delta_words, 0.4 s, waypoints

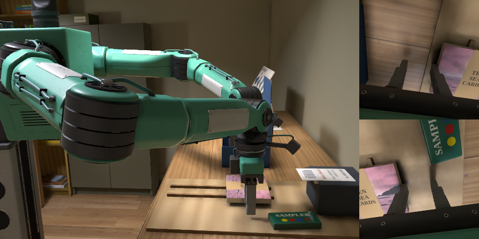R 150 361 720, 1 100 0, -12 0 -99, 41. L 177 361 928, 0 100 1, -12 1 -99, 43. Base. Camera 392, -1 21 98, 100 3 0

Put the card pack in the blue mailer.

R right 1 up 9 away 6 tipaway 0 open 2 L left 1 up 8 near 4 tipaway 0 open 2 B500500500
